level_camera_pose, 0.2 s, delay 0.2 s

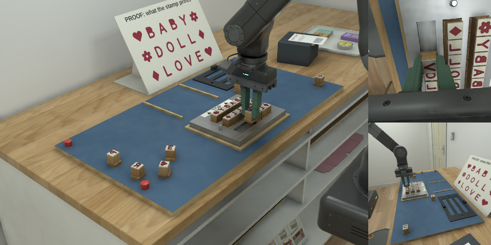R 143 539 1019, 0 100 0, -74 0 67, 19. Camera 604, -2 48 87, 100 4 0
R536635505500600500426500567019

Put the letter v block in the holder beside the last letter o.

R536638505500600500426500567000
